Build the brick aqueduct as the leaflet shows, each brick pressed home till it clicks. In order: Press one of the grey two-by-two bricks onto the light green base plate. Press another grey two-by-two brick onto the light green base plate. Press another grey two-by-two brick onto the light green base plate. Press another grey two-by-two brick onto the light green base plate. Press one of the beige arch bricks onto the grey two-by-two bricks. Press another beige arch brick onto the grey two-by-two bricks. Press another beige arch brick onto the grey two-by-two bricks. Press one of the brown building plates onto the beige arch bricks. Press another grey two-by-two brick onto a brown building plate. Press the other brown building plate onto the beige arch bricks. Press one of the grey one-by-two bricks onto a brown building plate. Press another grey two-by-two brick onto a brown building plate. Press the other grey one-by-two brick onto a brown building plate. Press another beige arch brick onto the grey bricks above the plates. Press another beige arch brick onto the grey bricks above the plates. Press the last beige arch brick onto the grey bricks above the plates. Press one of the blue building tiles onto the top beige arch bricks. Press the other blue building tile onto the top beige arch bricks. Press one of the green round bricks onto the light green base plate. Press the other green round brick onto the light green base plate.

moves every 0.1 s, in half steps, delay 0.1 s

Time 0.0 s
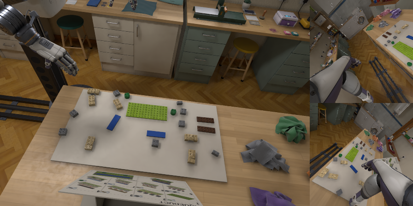C551 R413634402500600500599500490096t515488623i521606624m504606625r487607622l472604602e330531417 L467608495500600500400500510096t515512623i521394624m504394625r487393622l472396602e448572580

hold
R500494500 L500494500
R500480500e499482502 L500480500e500482500
R500462500e499464502 L500464500e500464500
R500452500e500454500 L500452500e500452500
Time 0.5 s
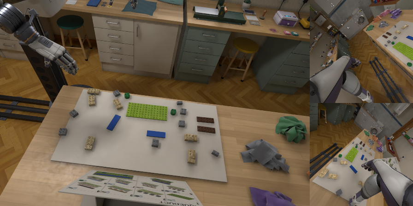C551 R413631402500600500600500490096t515488623i521606624m504606625r487607622l472604602e329530417 L467605495500600500401500510096t515512623i521394624m504394625r487393622l472396602e447571580

R499452502e497454501 L499452502e500454500
R500458500e501456498 L500456500e500456500
R500470500e504462495 L500470500e502466501
hold
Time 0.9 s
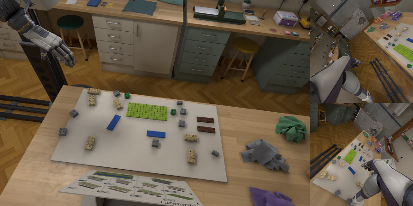C551 R413621402500600500599500490096t515488623i521606624m504606625r487607622l472604602e329521417 L467595495500600500400500510096t515512623i521394624m504394625r487393622l472396602e447561580

hold
hold
hold
hold
hold
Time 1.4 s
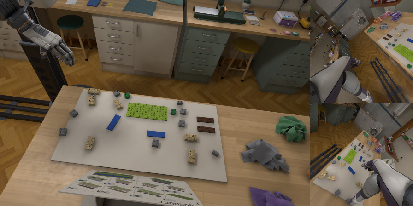C551 R413621402500600500599500490096t515488623i521606624m504606625r487607622l472604602e330518417 L467595495500600500401500510096t515512623i521394624m504394625r487393622l472396602e448559580

B501500498
B505500493
B509500487
B513500481
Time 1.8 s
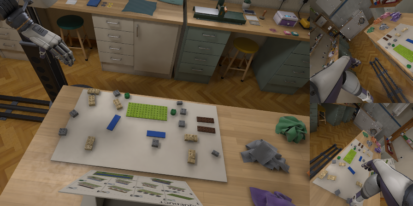C551 R413621401500600500599500489096t515488623i521606624m504606625r487607622l472604602e329518417 L467595494500600500401500511096t515512623i521394624m504394625r487393622l472396602e449559579

B517500476
B521501470
B526502464
B530502460
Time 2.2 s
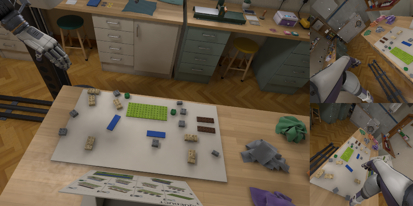C551 R410621395500600500598500481096t515488623i521606624m504606625r487607622l472604602e328519418 L472595482500600500402500519096t515512623i521394624m504394625r487393622l472396602e463559567

B534503455
B538506450
B543508445
B548510442
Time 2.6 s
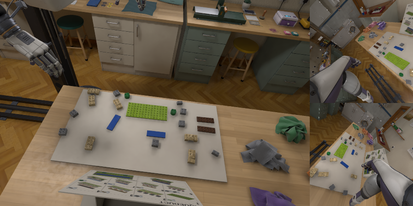C551 R406621387501600500595499469096t515488623i521606624m504606625r487607622l472604602e328519420 L479595466500600500405500531096t515512623i521394624m504394625r487393622l472396602e478559554

B551514439
B554517435
B557520431
B559525429
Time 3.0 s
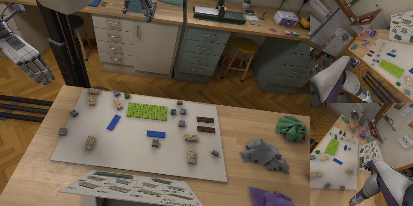C551 R402621379501600500588499452096t515488623i521606624m504606625r487607622l472604602e331519426 L488595444500600500412500548096t515512623i521394624m504394625r487393622l472396602e504559530

B560530427
B560534425
B560538424
B559543423
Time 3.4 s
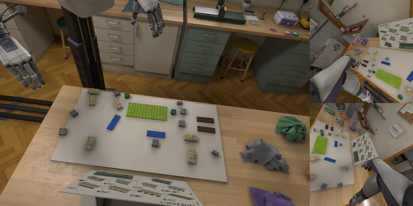C551 R399621376501600500575499434096t515488623i521606624m504606625r487607622l472604602e339519438 L497595420500600500425500566096t515512623i521394624m504394625r487393622l472396602e531559501

B557547423
B554549423
B552553422
B546554424
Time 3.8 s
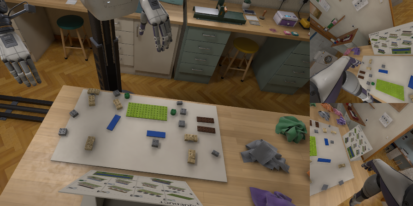C551 R397621382500600500555500416096t515488623i521606624m504606625r487607622l472604602e358519459 L503595399500600500445500584096t515512623i521394624m504394625r487393622l472396602e560559464

B542556425
B537556427
B533555429
B528553432
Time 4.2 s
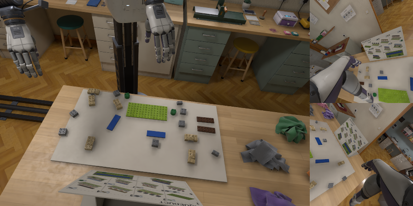C551 R398621395500600500534500406096t515488623i521606624m504606625r487607622l472604602e377519480 L505595388500600500466500594096t515512623i521394624m504394625r487393622l472396602e574559440

B524552434
B519549438
B515546441
B512542446
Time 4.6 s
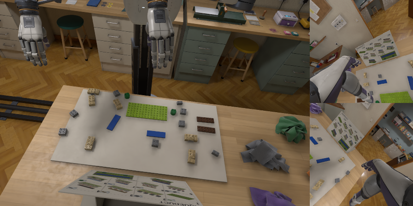C551 R400621411500600500515500401096t515488623i521606624m504606625r487607622l472604602e395519499 L504595383500600500485500599096t515512623i521394624m504394625r487393622l472396602e582559422

B509538450
B507534455
B505530460
B503526465
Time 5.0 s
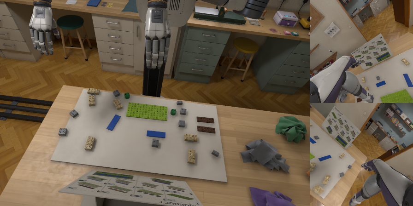C551 R403621425500600499502499400096t515488623i521606624m504606625r487607622l472604602e407519510 L501595383500600500498500600096t515512623i521394624m504394625r487393622l472396602e583559413

B502522470
B501517475
B500513481
B500509487
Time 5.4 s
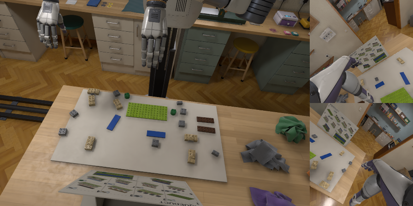C551 R405621436500600500493500400096t515488623i521606624m504606625r487607622l472604602e417519520 L499595385500600500507500600096t515512623i521394624m504394625r487393622l472396602e584559406

B501505493
hold
hold
hold
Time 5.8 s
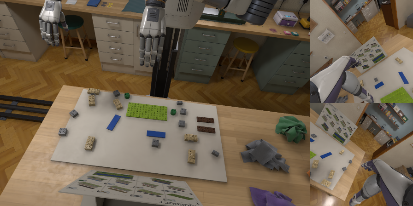C551 R405621438500600500490500400096t515488623i521606624m504606625r487607622l472604602e420518522 L498595385500600500510500600096t515512623i521394624m504394625r487393622l472396602e583559405

hold
hold
hold
hold
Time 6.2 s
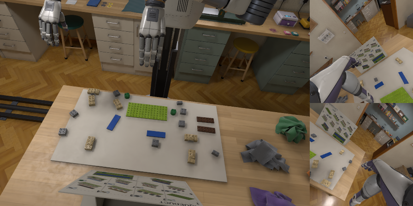C551 R405621439500600500490500400096t515488623i521606624m504606625r487607622l472604602e420518522 L498595385500600500510500600096t515512623i521394624m504394625r487393622l472396602e583559405

hold
hold
hold
R500500500
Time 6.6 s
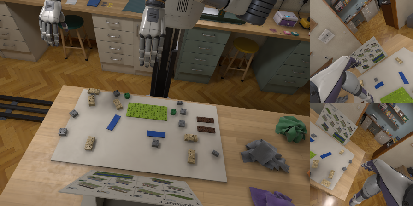C551 R405621438500600500490500400096t515488623i521606624m504606625r487607622l472604602e420518522 L498595385500600500510500600096t515512623i521394624m504394625r487393622l472396602e584559405

R501500494498500499500
R500502480492500498500
R499504464486500498500
R496506452479500497500
